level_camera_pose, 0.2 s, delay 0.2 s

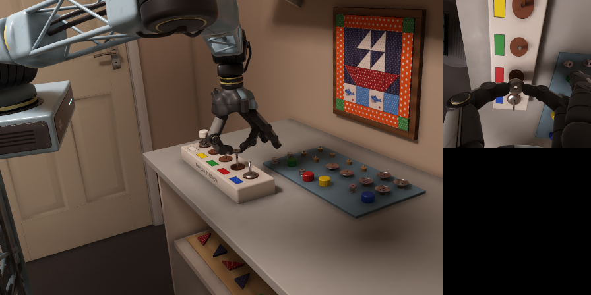R 5 446 1176, 0 100 0, 88 0 48, 23, tips 0 -26 158, 30 108 170, 0 20 160, -30 108 170. Base. Camera 541, -3 35 94, 100 8 0
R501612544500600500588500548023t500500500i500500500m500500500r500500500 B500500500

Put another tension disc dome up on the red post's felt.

R501613544500600500588500548008t500503499m500494497r500500499
